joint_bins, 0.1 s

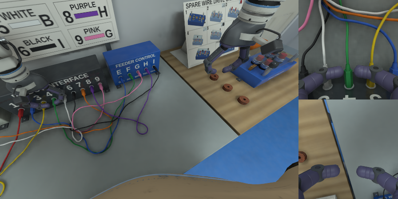R joints 153 34 -124 112 -76 44 69, 349 -281 174, 0 0 -100, 0 100 0, 23, tips 0 -20 130, 0 19 131. L joints 130 35 -128 101 -69 25 78, 416 309 48, 0 0 -100, -29 96 0, 14, tips 0 17 131, 0 -15 131. Torso joints 374. Base. Camera 109 -13 414, 59 -11 -80, -18 -98 0

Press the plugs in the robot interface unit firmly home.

128 128 128 128 128 128 128 47 128 128 128 128 128 128 136 132 131 137 124 131 125 54 128 126 128 128 129 128 128 128 128 128
